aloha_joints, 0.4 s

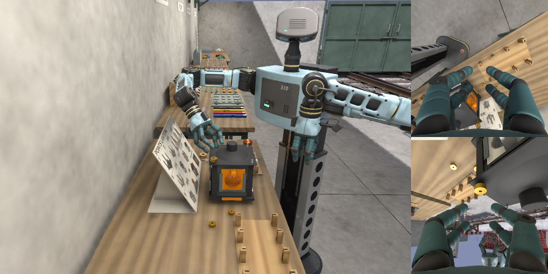R joints 94 43 -96 101 -52 57 34, 443 -11 252, -15 68 -72, -98 -22 0, 38, tips 18 -27 131, 19 27 131, -19 26 131, -19 -26 131. L joints 104 85 -83 135 106 -104 -106, 325 293 296, 0 0 -100, 93 37 0, 22, tips 19 19 131, 19 -19 131, -19 -19 131, -19 19 131. Torso joints 737. Base. Camera 998 726 676, -53 -75 -39, -82 58 0
[1.818, 1.478, -1.443, 2.351, 1.856, -1.818, -1.849, 0.19, 0.019, 0.019, 0.131, 0.019, -0.019, 0.131, -0.019, -0.019, 0.131, -0.019, 0.019, 0.131, 1.642, 0.755, -1.678, 1.770, -0.916, 0.999, 0.590, 0.34, 0.018, -0.027, 0.131, 0.019, 0.027, 0.131, -0.019, 0.026, 0.131, -0.019, -0.026, 0.131, 0.737, 0.000, 0.000, 0.000]

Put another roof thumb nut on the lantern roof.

[1.818, 1.477, -1.443, 2.350, 1.856, -1.819, -1.849, 0.20, 0.019, 0.019, 0.131, 0.019, -0.019, 0.131, -0.019, -0.020, 0.131, -0.019, 0.020, 0.131, 1.752, 0.911, -1.650, 1.730, -0.914, 1.206, 0.601, 0.34, 0.018, -0.027, 0.131, 0.019, 0.027, 0.131, -0.019, 0.026, 0.131, -0.019, -0.027, 0.131, 0.737, 0.000, 0.000, 0.000]
